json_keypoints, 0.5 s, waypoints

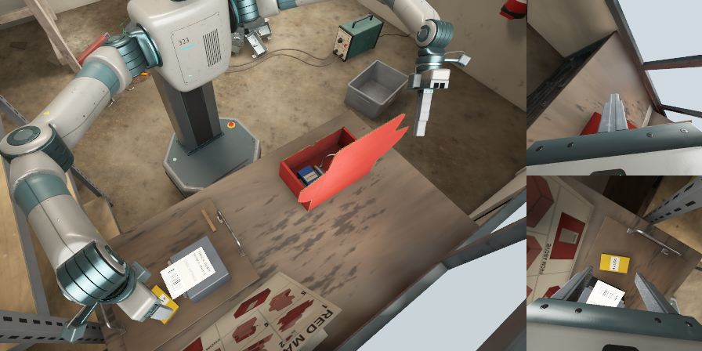R 705 -536 110, 0 0 -100, -98 -22 0, 97. L 823 290 172, 53 -47 -71, 53 -47 71, 0. Base. Camera 940 -400 811, -39 33 -86, 64 77 0
{"right": {"points": [705.2, -536.4, 230.3, 762.3, -523.2, 110.3, 648.3, -548.9, 110.2]}, "left": {"points": [759.5, 345.9, 256.3, 828.7, 285.0, 178.7, 818.1, 294.3, 164.5]}, "base": [0.0, 0.0, 0.000]}

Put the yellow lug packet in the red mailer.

{"right": {"points": [705.6, -539.7, 147.4, 762.8, -526.3, 27.6, 648.7, -551.9, 27.3]}, "left": {"points": [760.2, 345.1, 256.0, 829.3, 284.3, 178.4, 818.7, 293.8, 164.1]}, "base": [0.1, 0.1, 0.000]}
